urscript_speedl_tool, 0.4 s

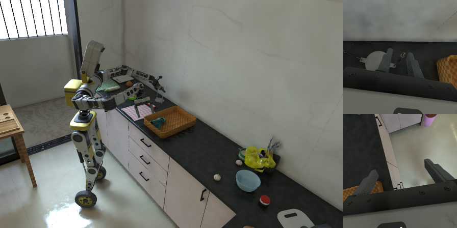R -99 957 1516, 34 82 -46, -80 0 -59, 110. L 24 1130 2282, 63 70 33, 46 0 -89, 34. Base. Camera 1283, 5 53 85, 100 -9 0

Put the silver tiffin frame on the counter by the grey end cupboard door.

speedl(in_tool([0.000, 0.000, 0.000, 0.00, 0.00, 0.00]), a=5) # right
rq_move(0) # right
speedl(in_tool([0.000, 0.000, 0.000, 0.00, 0.00, 0.00]), a=5) # left
rq_move(255) # left
set_base([0.000, 0.000, 0.000])
